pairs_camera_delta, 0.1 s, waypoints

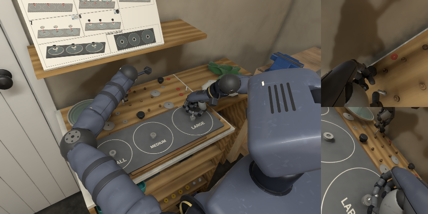R 139 32 881, -6 75 66, -85 -38 36, 0, tips 18 37 106, 20 53 108, 7 44 66, -10 41 59, -22 41 54. L -179 -40 936, -5 73 68, 60 57 -57, 7, tips 18 -31 106, 18 -63 108, 6 -43 74, -10 -40 66, -21 -39 60. Base. Camera 671, 5 -73 -68

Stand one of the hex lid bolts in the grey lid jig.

R: position x=+0 y=+3 z=+0 rotation rx=+5.7 ry=-2.0 rz=+2.5 grip=+1 thumb thumb_x=+1 thumb_y=+3 thumb_z=-2 index index_x=+0 index_y=-4 index_z=-2 middle middle_x=+0 middle_y=+0 middle_z=+0 ring ring_x=+0 ring_y=+1 ring_z=-1 little little_x=+1 little_y=+0 little_z=+0 | L: position x=+0 y=+0 z=-1 rotation rx=+0.4 ry=+0.4 rz=-0.7 grip=-1 thumb thumb_x=+0 thumb_y=+0 thumb_z=+0 index index_x=+0 index_y=+0 index_z=+0 middle middle_x=+0 middle_y=+0 middle_z=+0 ring ring_x=+0 ring_y=+0 ring_z=+0 little little_x=+0 little_y=+0 little_z=+0 | base forward=+0 left=+0 turn_left=+0.0
